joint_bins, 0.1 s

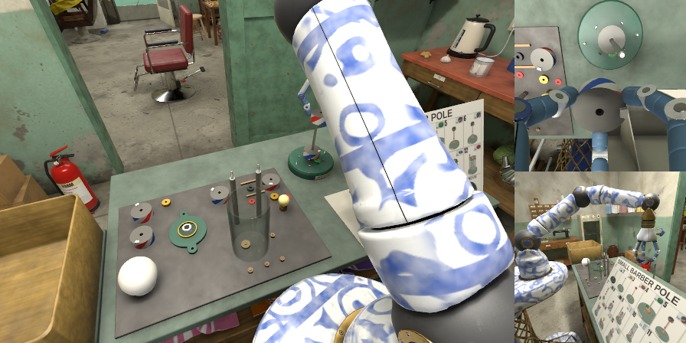R joints 9 53 -54 70 41 77 77, 512 -335 239, -1 0 -100, -73 -69 1, 51, tips 0 -34 146, 28 16 146, -29 17 146. Torso joints 590. Base. Camera 101 181 589, 61 -44 -66, -59 -80 -1

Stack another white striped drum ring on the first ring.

135 133 130 113 129 135 129 65 128 128 128 128 128 128 128 128 128 128 128 128 128
